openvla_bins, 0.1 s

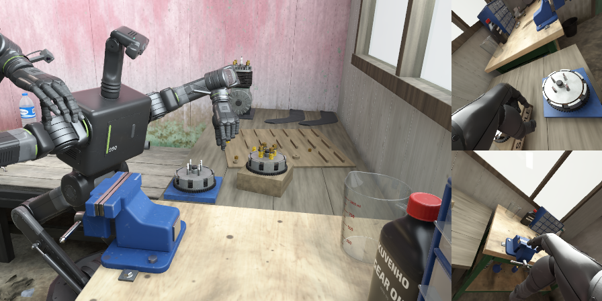R -374 -67 849, 28 95 16, 82 -15 -55, 96, tips 15 -12 123, 21 106 124, 4 106 125, -13 107 122, -28 104 102. L -16 -21 1241, -3 94 34, -33 -33 89, 16, tips 15 -25 124, 15 -69 126, 6 -43 74, -10 -41 65, -22 -39 59. Base. Camera 541, 2 -94 -34

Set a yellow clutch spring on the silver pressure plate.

128 128 128 128 128 128 255 128 128 128 128 128 128 128 128 128 128 128 128 128 128 128 138 125 137 129 115 124 41 128 128 128 128 128 128 128 128 128 128 128 129 128 128 128 128 128 128
